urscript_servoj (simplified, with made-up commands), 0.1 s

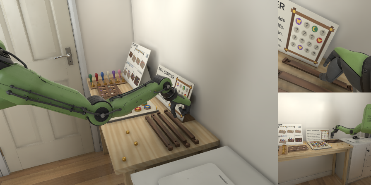R joints 48 4 54 -64 21, 739 -198 65, 6 16 -98, 94 -34 0, 14, tips 15 26 124, 15 67 125, 6 44 75, -10 40 66. Torso joints 688. Base. Camera 116 -840 561, 49 78 -39, 83 -56 -7
servoj([0.8366, 0.0725, 0.9385, -1.1153, 0.3630])
rq_move(217)
set_thumb([0.015, 0.026, 0.124])
set_index([0.015, 0.067, 0.125])
set_middle([0.006, 0.044, 0.075])
set_ring([-0.010, 0.040, 0.066])
set_torso([0.688])
set_base([0.000, 0.000, 0.0000])

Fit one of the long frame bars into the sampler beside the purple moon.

servoj([0.8315, 0.0743, 0.9284, -1.1001, 0.3638])
set_base([0.000, 0.000, -0.0003])
